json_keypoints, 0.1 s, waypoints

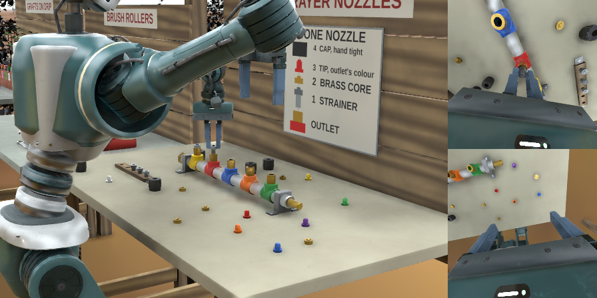R 353 -220 315, 0 0 -100, 0 -100 0, 110. L 510 236 112, 1 0 -100, -78 62 -1, 17. Base. Camera -441 -1351 499, 52 83 -21, 85 -53 0
{"right": {"points": [353.4, -220.5, 435.5, 353.3, -155.4, 315.5, 353.4, -285.4, 315.4]}, "left": {"points": [509.2, 235.9, 232.2, 495.3, 247.1, 112.1, 524.4, 224.0, 112.3]}, "base": [0.0, 0.0, 0.000]}

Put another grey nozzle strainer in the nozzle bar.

{"left": {"points": [509.0, 234.8, 220.6, 502.0, 241.9, 100.6, 517.7, 229.3, 100.6]}, "base": [0.3, -0.1, -0.001]}
